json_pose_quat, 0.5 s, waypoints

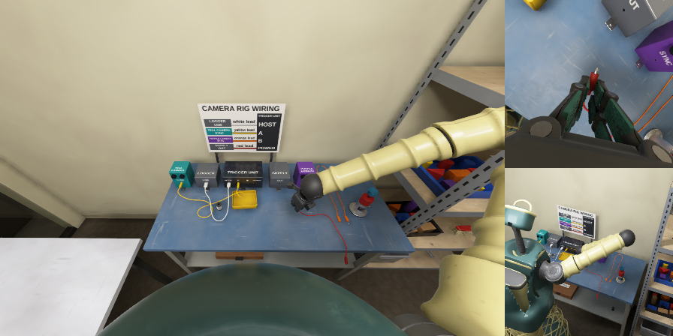R 549 -207 107, 28 0 -96, 48 -87 14, 11. Base. Camera 131 -1 780, 70 0 -72, 0 -100 0
{"arm": {"position": [0.549, -0.207, 0.107], "rotation": [0.037, 0.957, 0.255, 0.136], "gripper": 0.011}, "base": [0.000, 0.000, 0.000]}

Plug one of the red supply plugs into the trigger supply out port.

{"arm": {"position": [0.648, -0.165, 0.080], "rotation": [0.002, 1.000, 0.021, 0.022], "gripper": 0.005}}
